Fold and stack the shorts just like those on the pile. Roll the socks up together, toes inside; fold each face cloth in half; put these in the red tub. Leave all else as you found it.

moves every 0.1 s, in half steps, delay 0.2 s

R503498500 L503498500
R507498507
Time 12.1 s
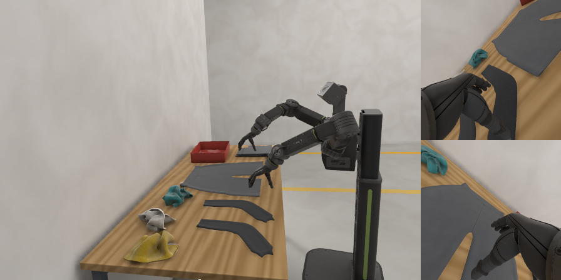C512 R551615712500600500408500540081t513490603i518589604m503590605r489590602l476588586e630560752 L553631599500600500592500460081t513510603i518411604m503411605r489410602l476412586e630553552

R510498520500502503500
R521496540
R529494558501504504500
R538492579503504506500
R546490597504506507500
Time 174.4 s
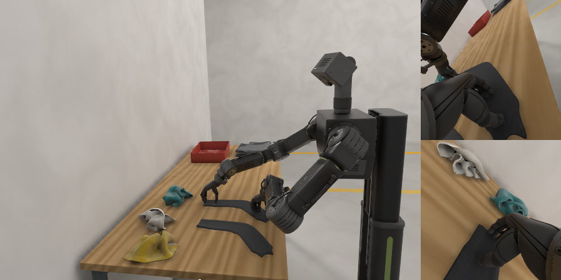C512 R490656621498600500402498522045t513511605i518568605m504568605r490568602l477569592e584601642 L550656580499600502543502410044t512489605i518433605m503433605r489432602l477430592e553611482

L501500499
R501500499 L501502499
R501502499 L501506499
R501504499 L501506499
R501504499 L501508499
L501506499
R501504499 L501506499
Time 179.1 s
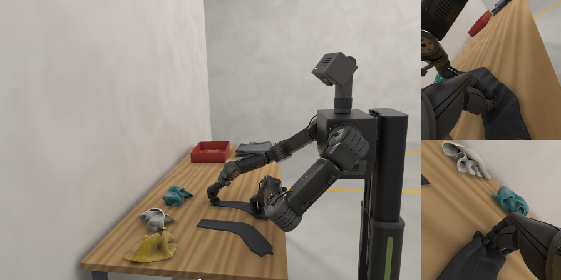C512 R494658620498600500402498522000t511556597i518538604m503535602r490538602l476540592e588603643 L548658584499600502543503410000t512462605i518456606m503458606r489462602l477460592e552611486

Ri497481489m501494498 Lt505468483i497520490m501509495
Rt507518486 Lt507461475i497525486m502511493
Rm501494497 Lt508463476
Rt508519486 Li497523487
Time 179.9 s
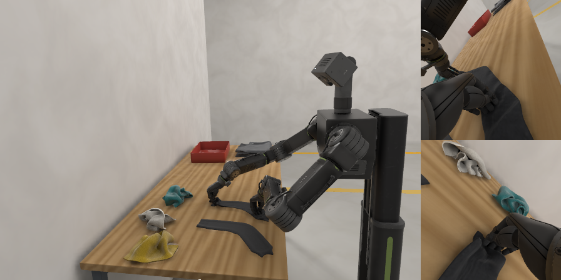C512 R494658620498600500402498522000t510557597i518537604m504534602r490538602l476540592e588603643 L548658584499600502543502410000t511447599i518461604m504465602r489462602l477460592e553612486

hold
hold
Ri497483490
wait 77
R504498499 L501496499i497518490
R504494499t507513491i497487493m501496498r500501500 L501492499t505484489i497516492m500502499r500499500
R503488497t504494502i499499499m500504501r499506501l500504500 L501488499t502503500i499504498m499493502r500494500l501497500
R501484499t503483506i500503501m499506502r500504500 L501484499t501514505i500499500m499492504r500496500l500497499
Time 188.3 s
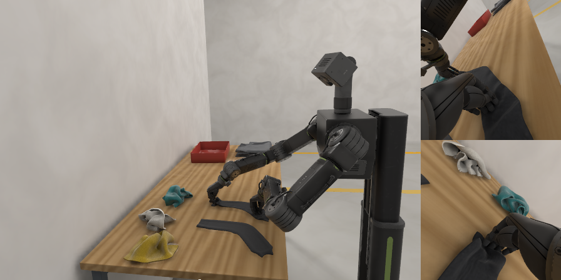C512 R494658620498600500402498522000t510557597i518536603m504534602r490538602l476540592e588603643 L548658584499600502543502410000t512447599i518461604m504466601r489462602l477460592e552611486

R501480499t502475507i500509501m499511502r500507500l500508500 L501480499t501521505i499494500m499488503r500494499l500491500
R501480499t501479508i500504501m499509503r500503500l500503500 L501480499t501516506i500496501m499491505r500498500l499496500
R501480499t501475508i500510501m499515504r500507500l500505500 L501480499t501521505i499493500m499485504r500493500l499494500
R501482499t501478508i501508502m499511505r500503500l500502500 L501482499t501517506i500495501m499488506r500497500l500498500
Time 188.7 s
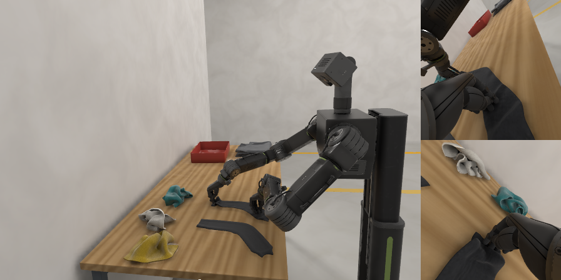C512 R495656620498600500402498522000t512554596i518539603m504534600r490543602l476546592e588602644 L548656584499600502543502410000t512450599i518459605m504466600r490456602l477455592e552611486

R501484499t501473509i500513503m499514505r500507500l500506500 L501484499t500523507i501488501m499484505r500493500l500494500
R501486499t500477510i501510504m499514507r500501500l500502500 L501488499t500519507i501492502m499487506r500499500l500498500
Rt500471510i501515504m499516506r500506500l500506500 L501492499t500524506i502486502m498480506r500494500l500494500
Rt501469509i500520503m498524507r500509500l500507500 Lt499529506i502483503m498477506r500491500l500492500
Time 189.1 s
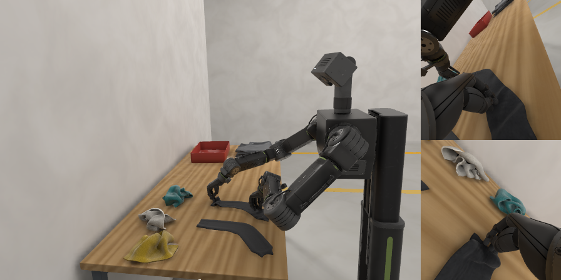C512 R495654620498600500402498522000t512554595i518538602m504533598r489549602l476550592e588601645 L548653584499600502543502410000t512451598i518459603m504465599r489451602l477450592e551610486

Rt500463510i501524503m499531507r500514500l500513500 Lt499533506i503477504m498472506r500486500l500488501
Rt499456510i500530504m498534508r500516500l500513500 L501498499t498540507i502472505m498470508r500484500l500486500
Rt499458510i502528505m499528506l500514500 Lt497539507i502472505m498473508l500489500
Rt501470505i500522502m501514501r500507500l501509500 Lt498525502i500484501m500482503r500492500l500492499
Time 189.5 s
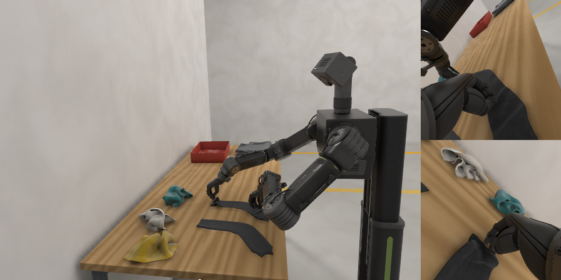C512 R495653620498600500402498522000t512549596i518540600m503548602r489560602l476560592e588601645 L548652584499600502543502410000t513455597i519455603m503457597r489440602l477439592e551610486

Rt501489500r500503500 Lt500509499i499495499m501493500l500495500
Rt501497499i499503500 Lt501503500i498499499l500497500
hold
Lt501500501
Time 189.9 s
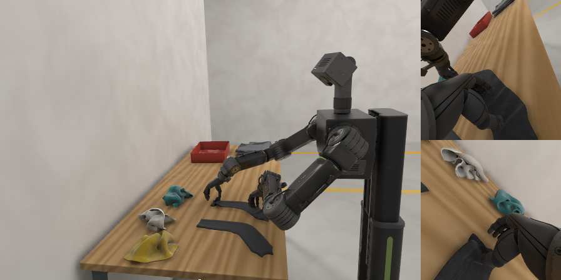C512 R495653620498600500402498522048t512509605i518570605m503569605r489570602l477572592e588601645 L548652584499600502543502410049t510492603i520430606m503430605r489430602l477429592e551610486

hold
Rt500498500i500502500m500502500r500502500l500502500 Lt501502501i500497500m500497501r500497500l500497500
Rt500495500i500505500m500505500r500505500 Lt501503501i499496500m500496501r500496500l500498500
Rl500502500 Lt501503500
Rm500503500l500503499 Ll500498499
hold
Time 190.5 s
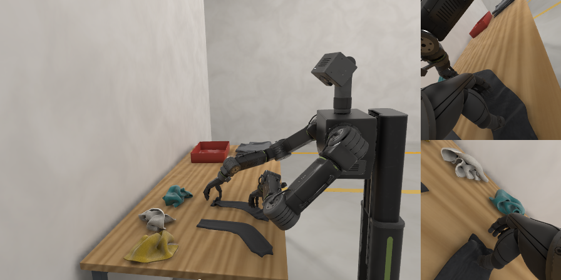C512 R495653620498600500402498522054t512506604i518573605m503573605r489573602l477574592e588601645 L548652584499600502543502410055t512494605i518427606m503426606r489427602l477426592e551610486

hold
Rt500499500i500501500m500501500r500501500l500502499 Lt500503500i500497500m501497500r500497500l500497499
Rt500496500i500504500m500504500r500504500l499505498 Lt500505500i500495499m501496499r500495500l500496499
hold
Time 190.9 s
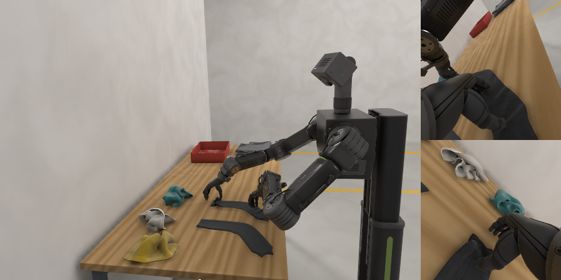C512 R495653620498600500402498522058t512504604i518575605m503574605r489575602l477575592e588601645 L548652584499600502543502410058t512496604i518426606m503425606r489425602l477423591e551610486

Rl499505498 Li500498500m500498500
hold
Rr500501500
hold
hold
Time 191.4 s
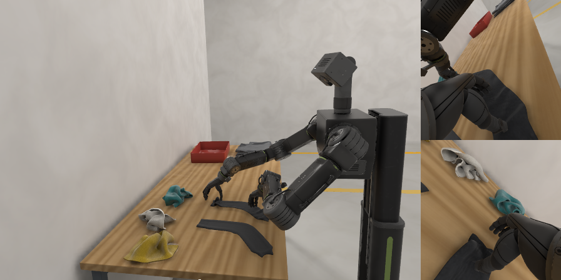C512 R495653620498600500402498522065t512500604i518578605m503578605r489579602l477578591e588601645 L548652584499600502543502410066t512500604i518422606m504421605r489421602l477420590e551610486

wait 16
R504496496
R507496496
R512498495
R517498495 L503500500
R521500494
R524500491501500501500 L506502500
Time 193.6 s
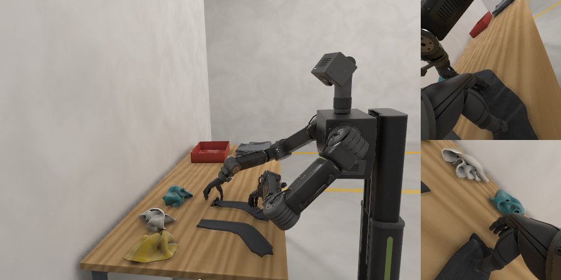C512 R496653619498600500402498522065t512500604i518578605m503578605r489579602l477577591e589601645 L548652584499600502543502410066t512500604i518422606m504421605r489421602l477420590e551610486

R527500491 L506504500
R527502491 L504506499
R523506492 L504510499
R519512494 L503516500
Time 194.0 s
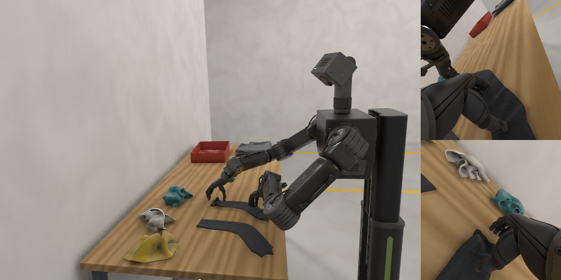C512 R500653618497600501402497522065t512500604i518578605m503578605r489579602l477578591e591602647 L549653584499600502543502410066t512500604i518422606m504421605r489421602l477420590e551610487

R512514495 L503518500501500501500
R506516497 L501516499
R503514497 L501512499
R501512499 L500508497
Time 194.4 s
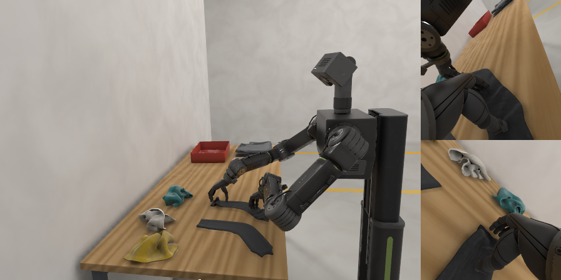C512 R502655618497600501402497522065t512500604i518578605m503578605r489579602l477578591e593603647 L549656584499600502543503410066t512500604i518422606m504421605r489421602l477420590e552611487

L501506499
hold
hold
hold
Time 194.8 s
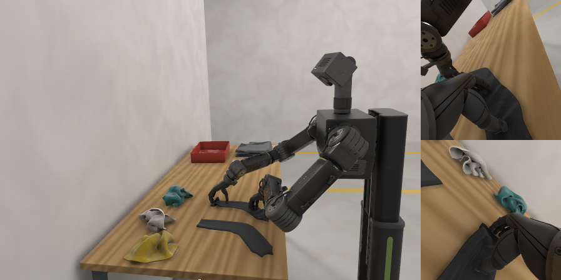C512 R502657618498600501402497522065t512500604i518578605m503578605r489579602l477578591e593604647 L549657584499600503543503410066t512500604i518422606m504421605r489421602l477420590e553612486

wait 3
R501500499
R501502499 L501502499
L501504499
R501504499 L501506499
R501504499 L501506499
R501506499 L501506499
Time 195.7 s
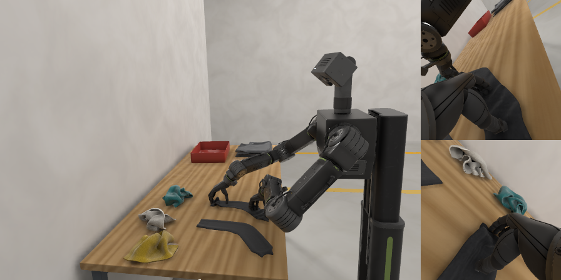C512 R501657618498600501402497522065t512500604i518578605m503578605r489579602l477577591e593604647 L549657584499600503543503410066t512500604i518422606m504421605r489421602l477420590e553612486

R501506499 L501506499
hold
Rt501502501i500498500m500498500r500498500l500501500 Lt501497501r500505500l500504502
Rt501503501 Lt501491501i500503500m500502500r500506500l500505502
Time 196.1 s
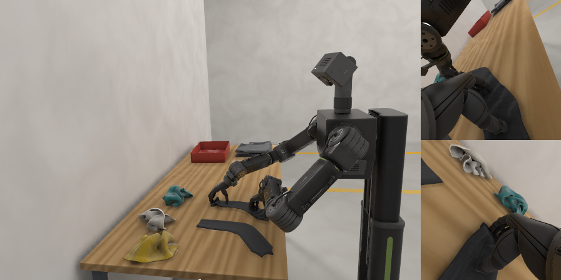C512 R501658618497600501402497522065t512500604i518578605m503578605r489579602l477577591e593604646 L549658584499600502543503410066t512500604i518422606m504421605r489421602l477420590e553612487

Lt501486501i500506501m500503500
L501504499t501484500i500507500m500504499
Rt501501500i500498500r500496500l500497501 Lt501485500m500503500
Rt501506500i500496500m500498500r500493500l500494501 Lt501487500i500504500m500503500r500502500l500502500
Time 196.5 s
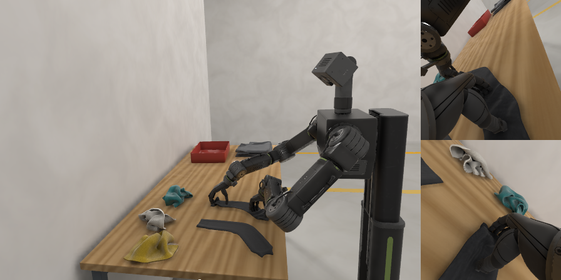C512 R502658618498600501402498522063t512501604i518577605m503576605r489577602l477578591e593604646 L549658584499600502543502410060t512497605i518425606m504423605r489426602l477425592e553612487

Rt501512500i500493500m500497500 L500504500t501489499i500505500m500505500r500505500l500505500
R503504500500500503500t502516500i500492500m500495500r500495500l500496500 Lt501493499i500504500m500505500r500506500l500506500
Rt502516500i500492500m500495500r500496500l500497500 Ll500503500
Rt502515499i500493500m500494500r500495500l500496500 Lt501502500i500499500m500501500r501500500l500499500
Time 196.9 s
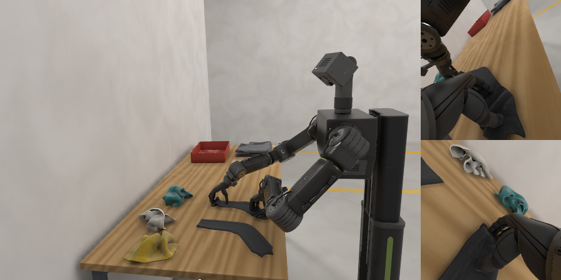C512 R502658618498600501402498522057t512504604i518572605m503574605r489571602l477572592e593604646 L549658584499600502543502410044t512486605i518431606m504428605r489430602l477429592e553612487

Rt501511499m500495500r500494500l500494500 L501502499t500507500i500497499m500499500r500497500
R500504500t500507499i500497500m500495500r500494500l500494500 Lt500508500r500496500l500498500
Rt500504500i500498500m500496500r500494500l500494500 Lt500509500l500498500
Rt500502500m500497500r500495500l500495500 Lt501508500i500499500l500498500
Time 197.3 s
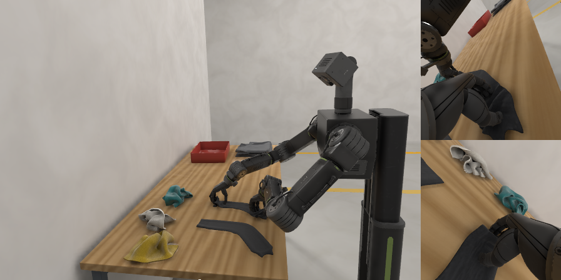C512 R502658618497600500402497521039t513515604i518564605m504568605r489565602l477567592e593605646 L549658584499600502543503410044t512486604i518430605m504429605r490430602l477429592e553612487

Rt500501500m500498500 Lt501507500r500499500
Ri500499500m500498500r500497500l500497500 L501504499
Rt500500501m500499500r500499500l500499500 Lt500497500i500502500r500505500l500505500
Rt500498500i500503500m500502500r500504500l500504501 Lt501489500i500505500m500502500r500506500l500506500
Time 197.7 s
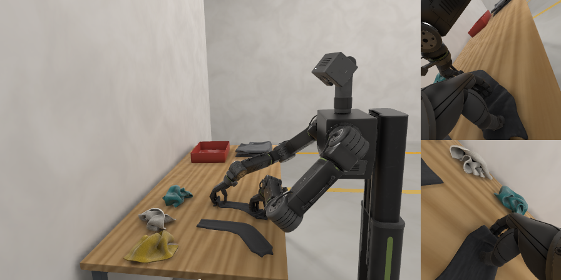C512 R502658618497600500402497522036t513515604i518562605m504564605r489559602l477561592e593605646 L549658584499600503543503410053t512494604i518428605m504428605r490428602l477427592e553612487

Rt500495500i500506500m500505500r500509500l500509500 Lt501484500i500508500m500504500
Rt500494500i500507500m500505500r500510500l501507500 Lt501483499i500507500
Rl500507499 Lt501488499i500505500m500504500r500503500l500502500
Rt500494501l500504500 Lt500494500i500503500m500504500r500505500l500504500
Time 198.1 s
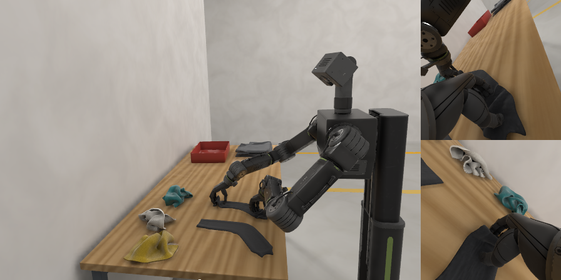C512 R501658618497600501402497522041t512514604i518567605m504568605r489566602l477567592e593605646 L549658584499600502543503410038t513483604i518435605m504431605r490434602l477433592e553612487

Rt500494501 L501504499t500499500i500503500m500504500r500506500l500505500
R503504500 Lt500501501m500504500r500505500l499505500
Rt500503500i500499500r500495500l500495500 Lt500502500i500501500r500502500
Rt501510499i500496500m500498500l500494500 Lt500505501i500498500m500501500r500498500l500498500
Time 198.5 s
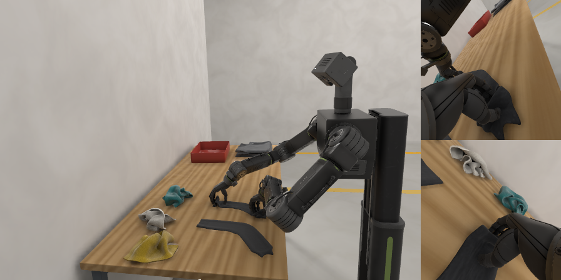C512 R501658618497600501402497521046t512510605i518569605m504569605r489569602l477572592e593604646 L549658584499600503543503410029t513478603i518438605m504435605r490440602l477437592e553612487

Rt501515498i500493500m500497500r500495500 Lt500509501i500496500m500498500r500494500l500494500
Rt501516498i500493500m500497500 Lt500510501i500495500r500493500l500493500
Rt501511499m500497500r500497500l500497500 Lt500511501i500496500m500498500
R500502500t500505500m500497500r500496500l500496500 Lt500511501
